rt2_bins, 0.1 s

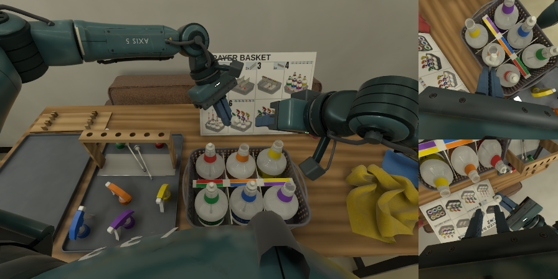R 438 -20 1086, 50 54 -68, -43 84 34, 24. L 493 73 1023, -8 -45 -89, -84 51 -18, 3. Base. Head 15 48. Camera 106 20 1377, 65 17 -74, 26 -97 0

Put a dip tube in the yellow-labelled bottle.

0 130 137 125 130 126 131 199 128 128 128 128 128 128 255 128 128 128 128 128
